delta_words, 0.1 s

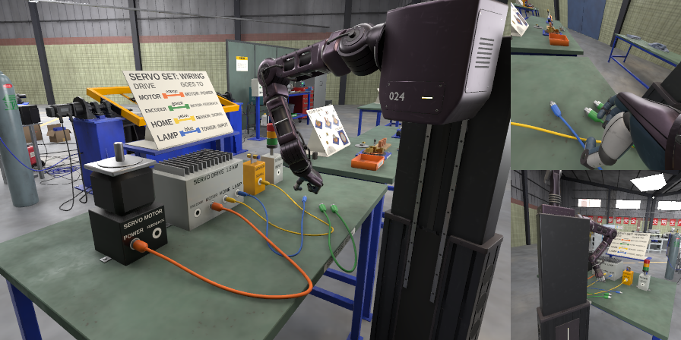R 171 383 1008, -18 90 40, 97 10 21, 21, tips 13 16 90, 14 63 91, 5 37 62, -8 34 55, -18 33 50. Base. Camera 471, 0 29 96, 100 1 0

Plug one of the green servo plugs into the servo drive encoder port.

R right 46 down 20 near 22 tipaway 3 cw 13 tipright 5 close 1t500499500i500500500m500500500r500500501l500500500 B500500500
